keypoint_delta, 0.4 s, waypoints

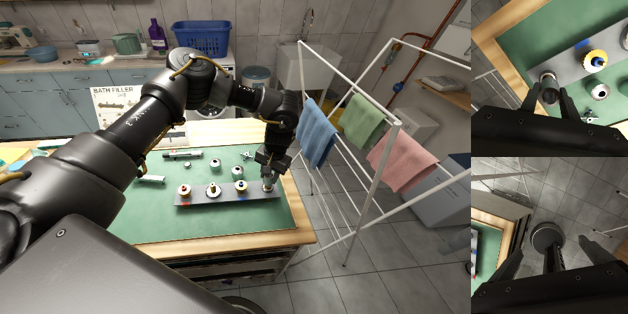R 393 326 57, 0 100 0, 64 0 -77, 110. L 122 536 412, 0 100 0, -81 0 58, 37. Base. Camera 651, 0 72 69, 100 0 0

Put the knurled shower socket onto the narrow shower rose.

R499500500 L503503498531501480471500523
